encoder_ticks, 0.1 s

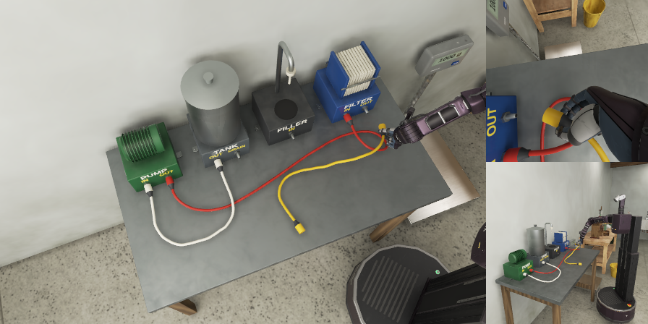R joints 78 60 -112 105 52 -66 -123, 480 -322 99, 77 -15 -62, -64 -23 -74, 16, tips 12 24 104, 20 55 105, 6 51 105, -8 36 46, -18 35 43. Torso joints 800. Base. Camera 516 559 1488, 24 -33 -91, -85 -52 -3
2933,2729,775,3246,2635,1299,654,16,12,24,104,20,55,105,6,51,105,-8,36,46,-18,35,43,800,0,0,2048

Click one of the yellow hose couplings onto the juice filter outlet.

2920,2731,739,3214,2540,1341,551,1,14,50,93,18,41,100,5,39,99,-8,35,47,-18,35,43,800,0,0,2048
